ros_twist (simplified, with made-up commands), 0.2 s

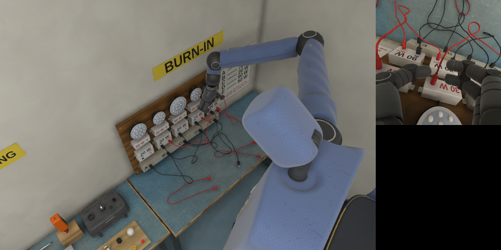R 719 -554 295, 21 -6 -98, -5 100 -7, 25, tips 0 -25 159, 15 23 160, -15 23 160. Base. Camera 8 395 1424, 47 -50 -73, -78 -61 -8

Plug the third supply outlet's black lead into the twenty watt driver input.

twist: {linear: {x: -0.189, y: 0.034, z: 0.055}, angular: {x: -0.01, y: -0.03, z: 0.62}}
gripper: {position: 0.025}
thumb: {thumb_x: 0.000, thumb_y: 0.000, thumb_z: 0.000}
index: {index_x: 0.000, index_y: 0.000, index_z: 0.000}
middle: {middle_x: 0.000, middle_y: 0.000, middle_z: 0.000}
cmd_vel: {linear: {x: 0.000, y: 0.000}, angular: {z: 0.00}}
